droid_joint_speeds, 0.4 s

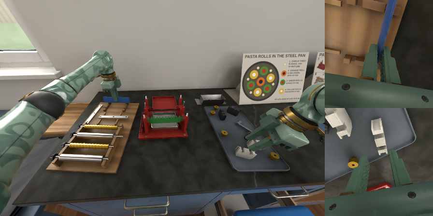R joints 88 65 -70 117 131 -102 0, 443 -246 1006, 5 31 -95, -99 12 -1, 33. L joints 89 37 -61 51 115 -128 -25, 625 384 984, 0 0 -100, 99 16 0, 7. Torso joints 293. Base. Head 12 39. Camera 168 17 1339, 76 15 -63, 20 -98 0

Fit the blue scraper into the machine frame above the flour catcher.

[0.00, 0.00, 0.00, 0.00, 0.00, 0.00, 0.00, 0.70, 0.27, -0.09, -0.22, 0.37, 0.53, -0.33, 0.81, 1.00, 0.000, 0.000, 0.000, 0.000, 0.00, 0.00]
